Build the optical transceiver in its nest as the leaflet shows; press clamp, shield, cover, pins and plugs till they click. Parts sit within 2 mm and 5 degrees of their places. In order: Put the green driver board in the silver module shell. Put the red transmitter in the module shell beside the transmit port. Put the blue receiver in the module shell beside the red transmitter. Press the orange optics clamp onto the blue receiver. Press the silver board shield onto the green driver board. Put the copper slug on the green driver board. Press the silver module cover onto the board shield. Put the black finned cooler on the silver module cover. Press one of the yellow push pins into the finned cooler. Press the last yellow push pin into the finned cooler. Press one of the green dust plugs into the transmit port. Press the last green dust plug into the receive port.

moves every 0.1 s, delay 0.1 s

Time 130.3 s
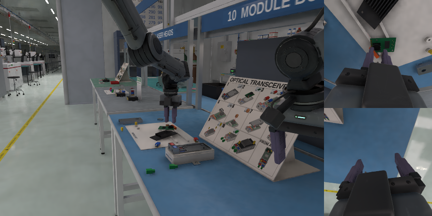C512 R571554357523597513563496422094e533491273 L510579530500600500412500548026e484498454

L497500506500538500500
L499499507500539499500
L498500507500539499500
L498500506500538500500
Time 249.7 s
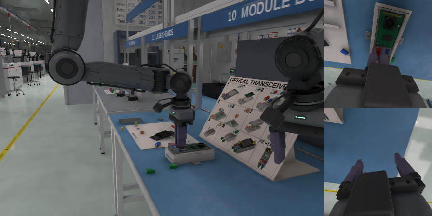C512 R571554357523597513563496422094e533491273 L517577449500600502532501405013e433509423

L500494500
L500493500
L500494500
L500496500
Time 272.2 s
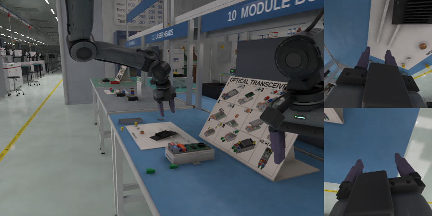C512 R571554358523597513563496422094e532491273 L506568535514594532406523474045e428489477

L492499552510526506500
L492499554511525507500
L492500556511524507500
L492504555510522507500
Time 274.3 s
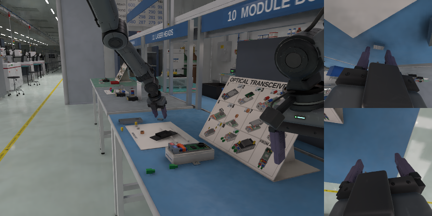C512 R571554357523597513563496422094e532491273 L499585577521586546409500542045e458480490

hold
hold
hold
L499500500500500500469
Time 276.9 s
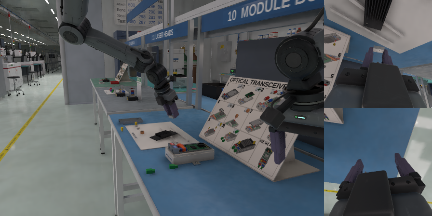C512 R571554357523597513563496422094e532491273 L515568511536588530436500577029e418477485

L516500435500513499500
L516500435500513499500
L516500435500512499500
L516500436501511499500
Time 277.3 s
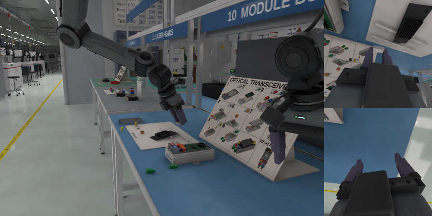C512 R571554358523597513563496422094e532491273 L523568482542588522452500588029e419481481

L516500436501510498500
L515501439500509498500
L512503448500507499500e510518483
L509505460500505499500
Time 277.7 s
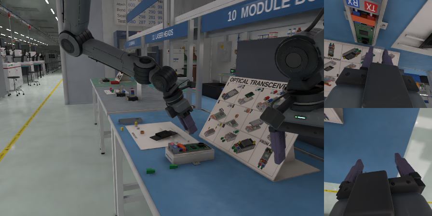C512 R571554358523597513563496422094e533491273 L529568456546587517464500593029e423489475

L505509475500503499500
L503510489
L501509497
L500507500
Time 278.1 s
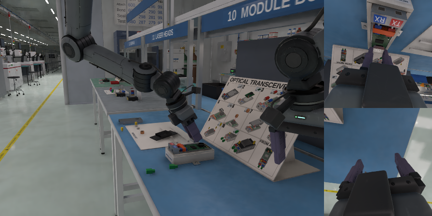C512 R571554357523597513563496422094e533491273 L531572449548586516467501594029e426492472

L499505500
L500504500
hold
L500501500
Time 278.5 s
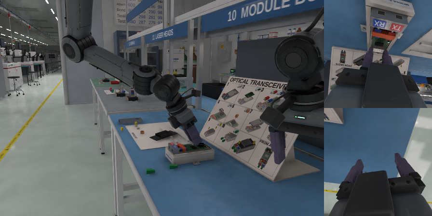C512 R571554357523597513563496422094e533491273 L531574449548586516467501594029e426493471

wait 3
L500501500
L499502500501500500500
L499503500
L499502499
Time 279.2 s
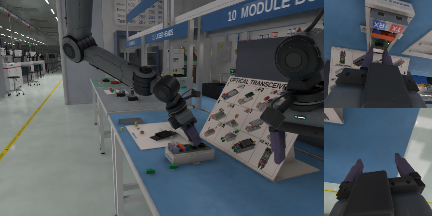C512 R571554357523597513563496422094e533491273 L530575449548586517467500594029e426493471

L499502500
L499503500
L499504500
L500505499
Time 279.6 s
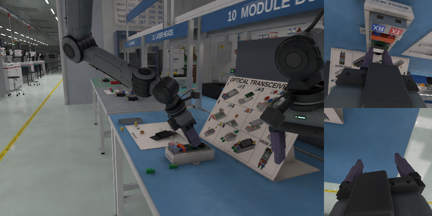C512 R571554358523597513563496422094e533491273 L530576449548586517467500594029e427493471

L500505499
L499505500
L498507500
L497510499
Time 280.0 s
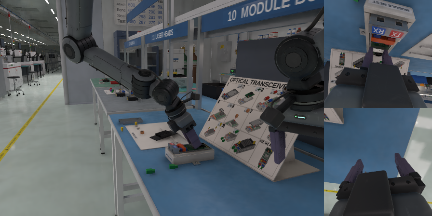C512 R571554358523597513563496422094e533491273 L530577449548586517467500594029e427493471

L496511499
L497511499
hold
hold
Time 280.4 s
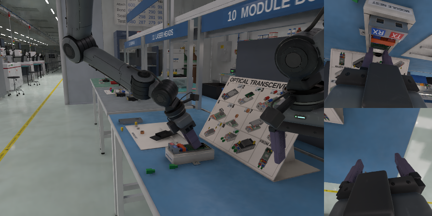C512 R571554358523597513563496422094e533491273 L530577449549586517467500594029e427493471

L498505500
L500501500500500500510
L500500500500500500507
hold
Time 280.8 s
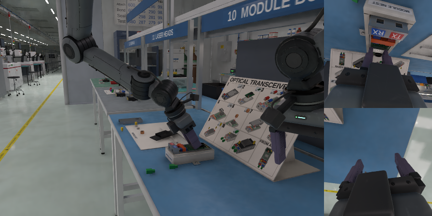C512 R571554357523597513563496422094e533491273 L530577449549586517467500594029e427493471

hold
hold
hold
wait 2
L500493500
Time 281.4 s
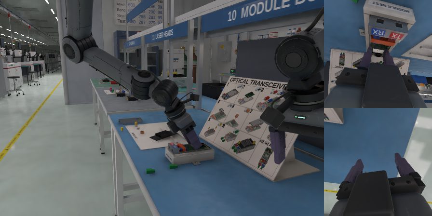C512 R571554357523597513563496422094e533491273 L530577449549586517467500594036e427493471

L498485503
L489480515498497502500
L478479528495493504500
L469486540492489506500
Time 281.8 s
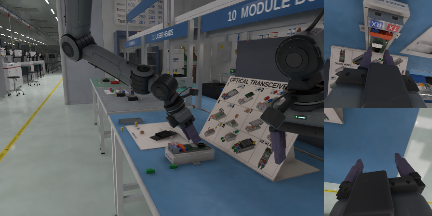C512 R571554357523597513563496422094e533491273 L527570453547587516464502593036e421488475

L463496546490487508500
L461501548490485509500
L460502549490483510500
L460502548490482510500
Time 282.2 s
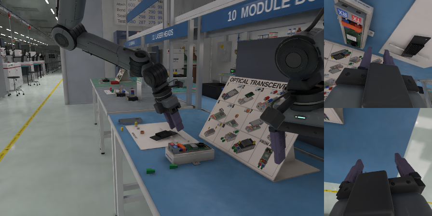C512 R571554358523597513563496422094e533491273 L513568470535593513448508585036e415480480

L460501548490482511500
L460501548492482512500e499487510
L461501549493482511500e501490509
L461505548494483511500e502491508
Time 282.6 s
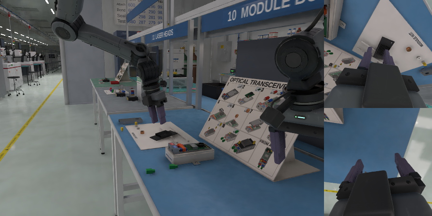C512 R571554358523597513563496423094e532491273 L493568494516599506423508563036e412471486

L462508546495485510500e505495507
L472518533496489507500
L482526521498492505500
L492524509499496504500
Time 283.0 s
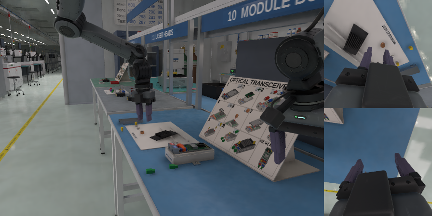C512 R571554358523597513563496422094e532491273 L479574511503600500411502546036e416472488

L498516502500498502500
L500508501
hold
hold
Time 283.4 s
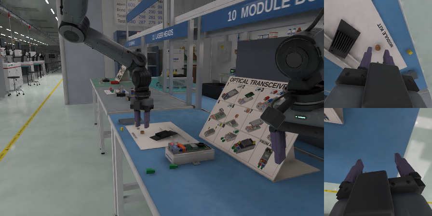C512 R571554357523597513563496422094e532491273 L478580512500600500410500543036e418475487

hold
L500503499
L500507499
L500511499
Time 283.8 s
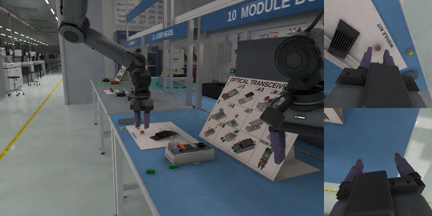C512 R571554357523597513563496422094e532491273 L478582512500600500410500543036e418475486

L500512499
L500510499
L500506500
hold
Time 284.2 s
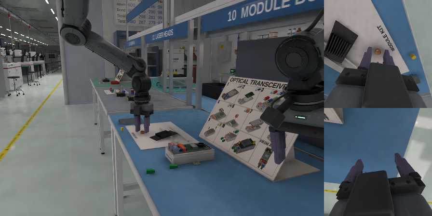C512 R571554357523597513563496422094e532491273 L478586512500600500410500543036e420477485

hold
L500500500500500500464
hold
hold
hold
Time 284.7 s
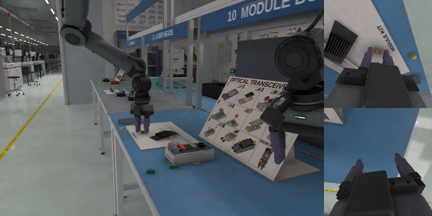C512 R571554357523597513563496422094e532491273 L478586512500600500410500543019e420477485

hold
hold
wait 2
L500493500
L500483500501498499500
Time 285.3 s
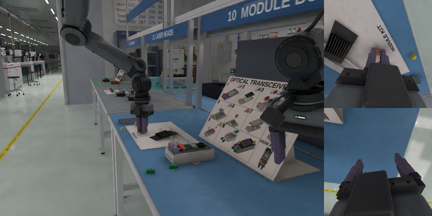C512 R571554357523597513563496422094e532491273 L478586512500600500410500543016e419477486

L504470497503490497500
L510463491504481494500
L520469483505474492500
L528480475505470490500
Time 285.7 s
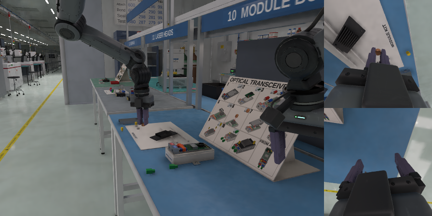C512 R571554358523597513563496422094e532491273 L481572509506600506403504524016e411471486

L531490471504469489500e492514483
L530496471502468488500e496521478
L528500472500468489500
L527500473499468489500
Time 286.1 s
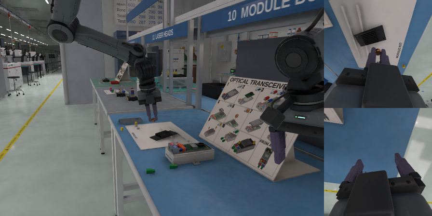C512 R571554357523597513563496422094e533491273 L493568499516598515403518483016e410476480

L526500474497468490500
L525500474496469492500
L526500474494469493500
L525500473492468495500
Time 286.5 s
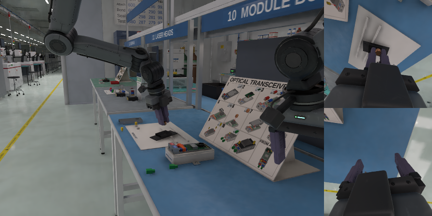C512 R571554357523597513563496422094e533491273 L504568487521596521426529440016e412488469

L524500472491468497500e528536455
L525500471490469498500e535535448
L526501469489468500500e543531442
L526501469489468502500e549525441
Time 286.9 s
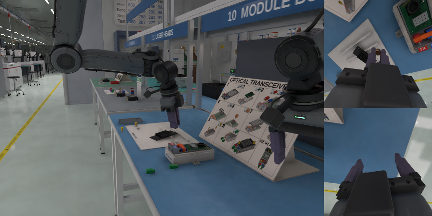C512 R571554357523597513563496422094e533491273 L517568473516597516471520406016e429506443

L528501467490469504500e549516448
L529501466490471506500e545508460
L527501468492475505500e536503475
L523502473494480504500e526501489
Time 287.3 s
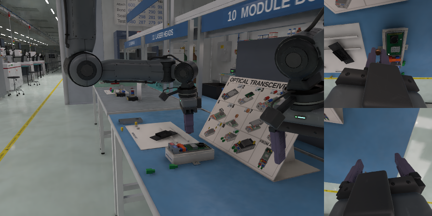C512 R571554357523597513563495423094e532491273 L529569459505600504516504401016e449511425

L514505483497487503500e516500496
L508506490498493502500e508500501
L503507496e502500503
L502507499
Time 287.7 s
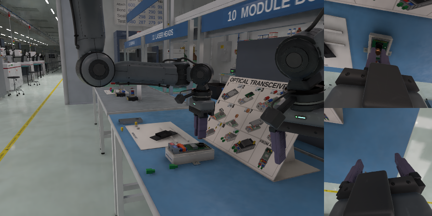C512 R571554357523597513563496422094e532491273 L535571452500600500533500406016e453511425

L500506500
L500504500
L500503500
hold
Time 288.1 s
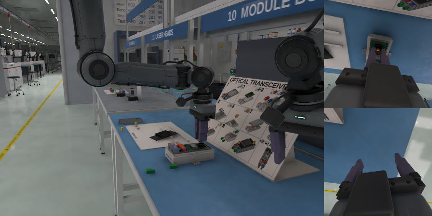C512 R571554358523597513563496422094e532491273 L535573452500600500533500406016e453511427

hold
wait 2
L500501500
L501503500
L502504501
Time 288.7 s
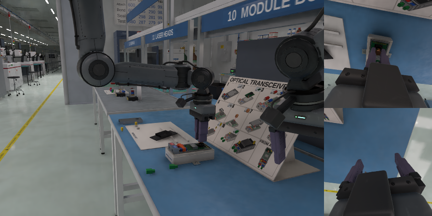C512 R571554357523597513563496422094e532491273 L535574452500600500533500406016e453511427

L501504501499500500500
L500504500
L500504499
L500503500
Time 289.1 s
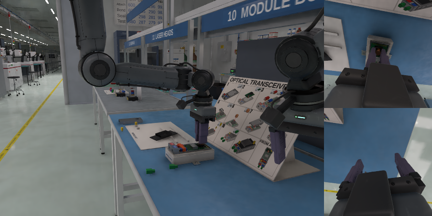C512 R571554357523597513563496422094e532491273 L535576452500600499533499406016e453511428

hold
L500501500
hold
hold
L500500500
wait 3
L500500500500500500510
L500500499500500500507
hold
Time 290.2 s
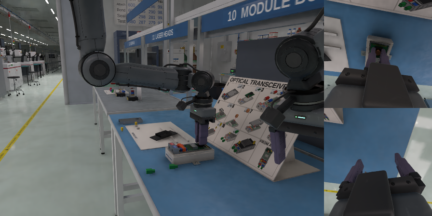C512 R571554357523597513563496422094e532491273 L535577452500600499533499406016e453511429

hold
hold
hold
hold
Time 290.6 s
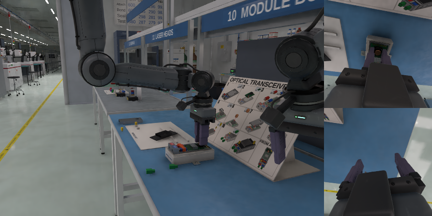C512 R571554357523597513563496422094e532491273 L535577452500600499533499406023e453511429

hold
L499493501
L498485503
L492478512
L483475525500500500540
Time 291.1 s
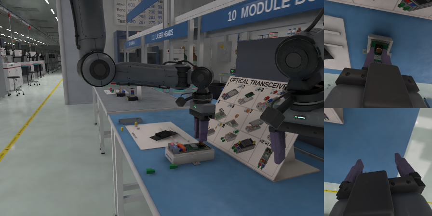C512 R571554357523597513563496422094e532491273 L534571454501600499533499406023e454511423

L472482539500500501540
L466493548500500501540
L464498552500500500540
L464500552500500500537
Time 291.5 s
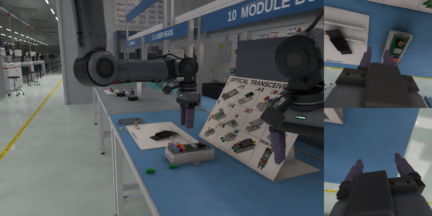C512 R571554357523597513563496422094e532491273 L520566474500600499533499406051e456510418

L464500551
L464500552
L465500552
L465500553
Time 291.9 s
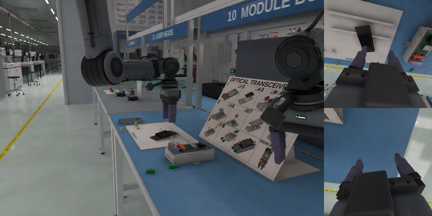C512 R571554357523597513563496422094e532491273 L506566493500600498533498405063e459510422

L464499553
L464499553
L465500552501500501500
L464500552
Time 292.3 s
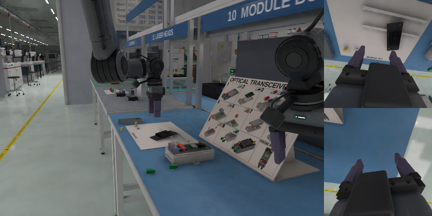C512 R571554357523597513563496422094e532491273 L488566519500600499532499405074e460509440

L464499551e486490546
L464499551501500500500e482486548
L464499552
L464501551
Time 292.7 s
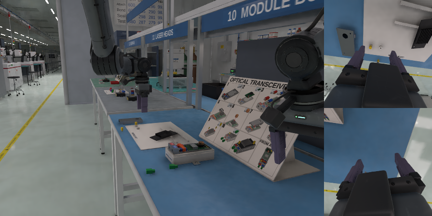C512 R571554357523597513563496422094e532491273 L472566541500600499532499405074e452503461

L466506549
L470513545
L478523532
L487530517
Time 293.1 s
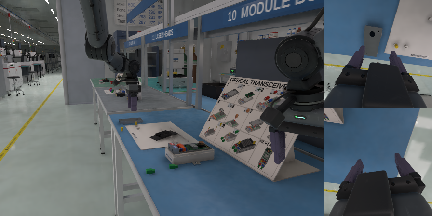C512 R571554358523597513563496422094e532491273 L458572560500600499532499405074e443490481

L495527505
L499518501
L501509501
hold
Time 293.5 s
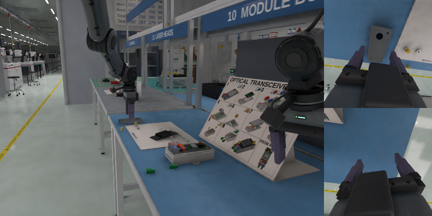C512 R571554357523597513563496422094e532491273 L457580562500600499532499405074e444486485

L501501499
hold
hold
L500500500
